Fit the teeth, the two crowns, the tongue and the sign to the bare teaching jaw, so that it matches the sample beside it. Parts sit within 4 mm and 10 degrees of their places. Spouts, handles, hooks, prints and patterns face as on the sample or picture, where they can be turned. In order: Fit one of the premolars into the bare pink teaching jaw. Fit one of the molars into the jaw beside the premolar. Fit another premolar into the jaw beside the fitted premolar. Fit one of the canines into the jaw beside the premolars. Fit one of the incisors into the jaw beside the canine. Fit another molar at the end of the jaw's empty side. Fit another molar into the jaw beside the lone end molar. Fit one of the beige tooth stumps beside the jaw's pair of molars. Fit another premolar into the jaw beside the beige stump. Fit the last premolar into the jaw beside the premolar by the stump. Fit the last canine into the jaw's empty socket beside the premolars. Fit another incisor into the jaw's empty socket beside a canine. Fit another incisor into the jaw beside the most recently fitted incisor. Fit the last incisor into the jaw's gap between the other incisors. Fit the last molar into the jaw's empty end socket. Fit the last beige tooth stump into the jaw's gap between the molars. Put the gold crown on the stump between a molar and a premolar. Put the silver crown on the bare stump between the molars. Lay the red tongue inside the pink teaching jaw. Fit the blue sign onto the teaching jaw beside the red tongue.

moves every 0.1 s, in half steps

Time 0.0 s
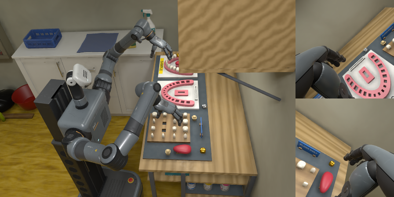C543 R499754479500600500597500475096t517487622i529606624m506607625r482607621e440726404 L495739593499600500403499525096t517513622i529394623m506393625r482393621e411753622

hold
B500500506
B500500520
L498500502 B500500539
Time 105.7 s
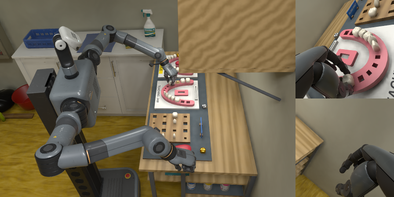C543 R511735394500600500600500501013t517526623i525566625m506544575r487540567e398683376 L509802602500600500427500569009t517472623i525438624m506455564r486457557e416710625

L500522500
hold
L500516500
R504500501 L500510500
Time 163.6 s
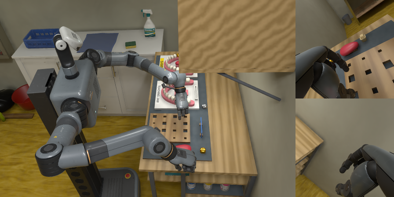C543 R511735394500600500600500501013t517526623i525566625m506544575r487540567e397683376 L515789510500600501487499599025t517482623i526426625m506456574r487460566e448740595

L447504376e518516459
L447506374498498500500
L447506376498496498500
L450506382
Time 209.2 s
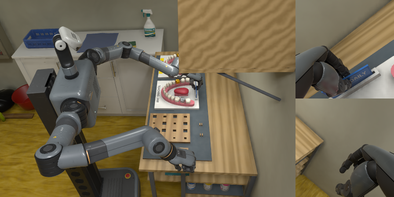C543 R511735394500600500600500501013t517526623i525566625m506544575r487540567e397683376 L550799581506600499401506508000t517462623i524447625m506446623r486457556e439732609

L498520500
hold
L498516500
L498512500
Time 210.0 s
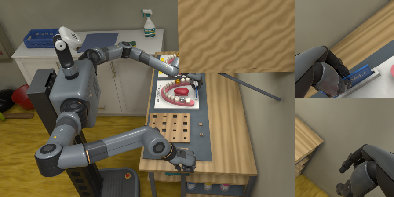C543 R511735394500600500600500501013t517526623i525566625m506544575r487540567e397683376 L550799581506600499401506508000t517462623i524447624m506446623r486457556e439732609

hold
L498516500
L498520500
L498524500
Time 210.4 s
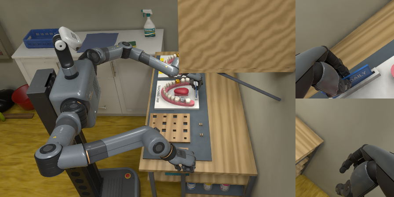C543 R511735394500600500600500501013t517526623i525566625m506544575r487540567e397683376 L550800581506600499401506508000t517462623i524447624m506446623r486457556e439732609

L498526500
L498528502
hold
L496520501
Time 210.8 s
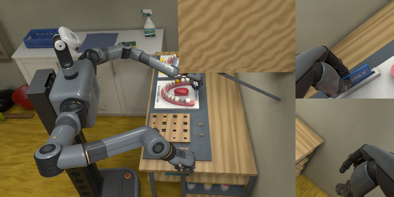C543 R511735394500600500600500501013t517526623i525566625m506544575r487540567e397683376 L550800581506600499401506508000t517462623i524447624m506446623r486457556e439732609

L496512501
L498510502
hold
L498510500
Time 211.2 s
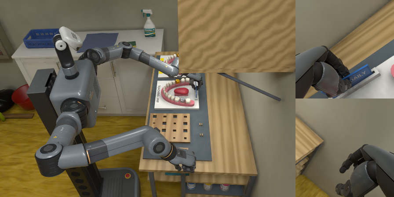C543 R511735394500600500600500501013t517526623i525566625m506544575r487540567e397683376 L550800581506600499401506508000t517462623i524447624m506446624r486457556e439732609

hold
L498512500
L498518500
L498526500
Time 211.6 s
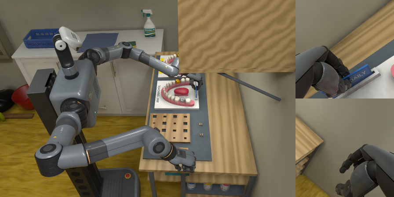C543 R511735394500600500600500501013t517526623i525566625m506544575r487540567e397683376 L550800581506600499401506508000t517462623i524447624m506446623r486457556e439732609

L498530500
L498534500
L498536502
L498528502
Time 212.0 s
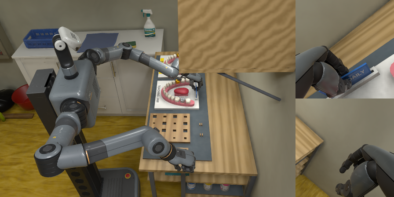C543 R511735394500600500600500501013t517526623i525566625m506544575r487540567e397683376 L550801581506600499401506508000t517462623i524447624m506446623r486457556e439733608

L496512503
L498500500
L500500500
L498500502
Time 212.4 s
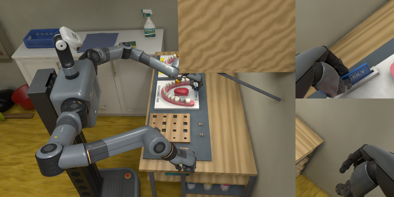C543 R511735394500600500600500501013t517526623i525566625m506544575r487540567e397683376 L550801581505600499400505508000t517462623i524447624m506446624r486457556e439733609

hold
L498500500
hold
L500506500
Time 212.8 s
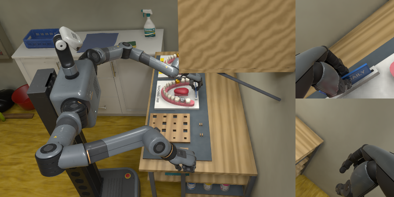C543 R511735394500600500600500501013t517526623i525566625m506544575r487540567e397683376 L549801581505600499400505508000t517462623i524447624m506446624r486457556e439733609

L500514500
L498520500
L498526500
L498528500
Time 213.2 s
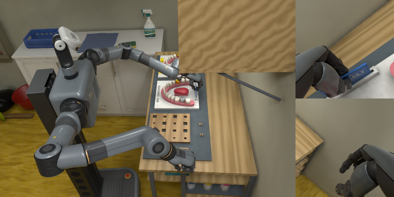C543 R511735394500600500600500501013t517526623i525566625m506544575r487540567e397683376 L550802581506600499401506508000t517462623i524447624m506446623r486457556e439734608

L498530500
L500532500
L500528500t502485495i499508497
L498506500
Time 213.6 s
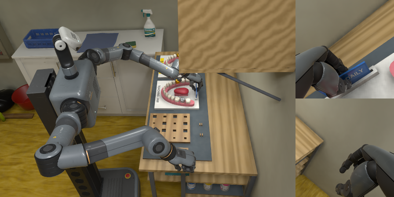C543 R511735394500600500600500501013t517526623i525566625m506544575r487540567e398683376 L550803581506600499401506508000t517462623i524447624m506446624r486457556e439734608

L496492501
L500490500
hold
L498496500
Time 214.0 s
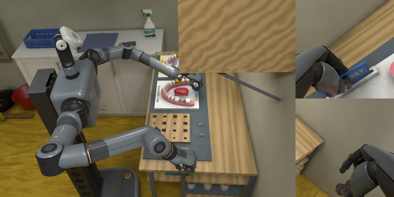C543 R511735394500600500600500501013t517526623i525566625m506544575r487540567e397683376 L550802581505600499400505508000t517462623i524446625m506446624r486457556e439733609

hold
hold
L500498500496500499500t502486495
L500496498491502498500
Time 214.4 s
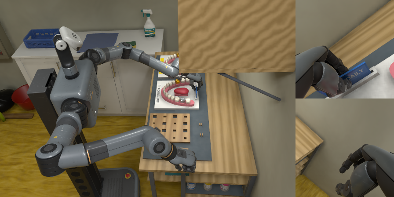C543 R511735394500600500600500501013t517526623i525566625m506544575r487540567e397683376 L549801581506600497401506508000t517462623i524446625m506446624r486457556e438733609

L497496496489502498500t502487496
L497496496490502500500
hold
hold
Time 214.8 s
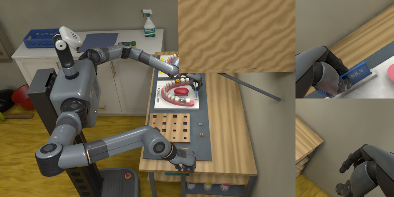C543 R511735394500600500600500501013t517526623i525566625m506544575r487540567e397683376 L549801580506599491401506509000t517462623i524446625m506446624r486457556e438733610

hold
L500502500500500498500
L500504500498500498500
L500508500
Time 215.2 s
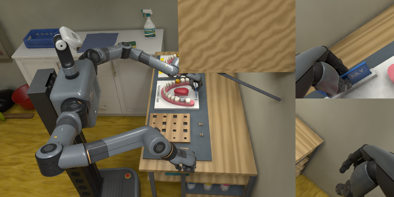C543 R511735394500600500600500501013t517526623i525566625m506544575r487540567e397683376 L549801580506599490401507509000t517462623i524446625m506446624r486457556e437733610

L500510500498500500500
L500512500496500503500e505494497
L502510502495500503500
L503508504496502503500
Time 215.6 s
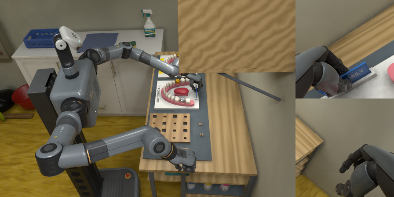C543 R511735394500600500600500501013t517526623i525566625m506544575r487540567e397683376 L550803580505599488401506509000t517462623i524446625m506446624r486457556e439732609

L498510502496502503500
hold
L500504500
hold
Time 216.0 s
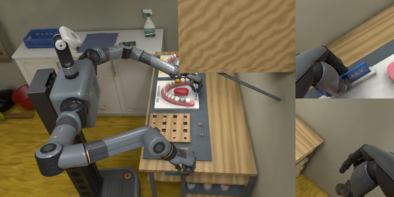C543 R511735394500600500600500501013t517526623i525566625m506544575r487540567e397683376 L550804580504599486401505510000t517462623i524446625m506446624r486457556e439732608

hold
Lt501491497i500506498m500504498
L498502500t500497499i500502499m500501499
Lt500501500i500499500m500499500
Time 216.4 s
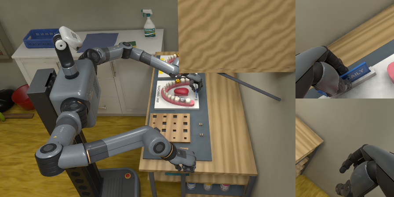C543 R511735394500600500600500501013t517526623i525566625m506544575r487540567e397683376 L549804581504599486401505510000t517462623i524446625m506446624r486457556e439732609

L500502500t500501500i500499500m500499500
Lt500502500i500498500m500498500
Lt500502500i500498500m500497500
Lt500506500i501493500m500494500r500501502
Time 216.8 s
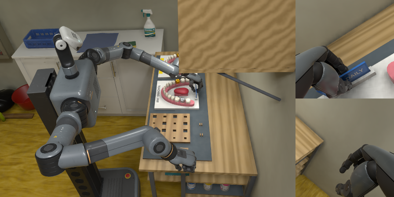C543 R511735394500600500600500501013t517526623i525566625m506544575r487540567e397683376 L549804580504599486401505510004t517464623i524444625m506443624r486457556e439732609

Lt500506500i501492500m500493500r500501505
L500494500t500502500i500496500m500497501r500501505
L500482500t500505500i501494500m500494501r500501505
L500462500t500510500i501490500m500489500r500501505
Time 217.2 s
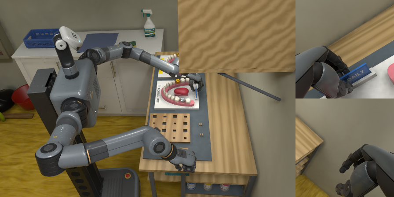C543 R511735394500600500600500501013t517526623i525566625m506544575r487540567e397683376 L549803580504599486401505510016t517469624i525437625m506437625r487458562e439732609

L498432500t500516500i501485500m500484500r500501504
L493404506t500517500i502484500m500484500r500501503
L479384517502500502500
L460386531504500501500t500506500
